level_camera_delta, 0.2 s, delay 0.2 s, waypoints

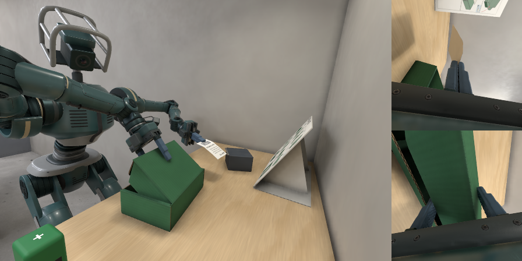R -107 238 548, 58 78 -24, 72 -63 -30, 74. L 40 216 747, 62 17 -77, 11 -99 -13, 0. Base. Camera 360, 1 22 97, 100 -6 0

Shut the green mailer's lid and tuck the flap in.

R501503500500500501499 L499500499500499500501 B500500500
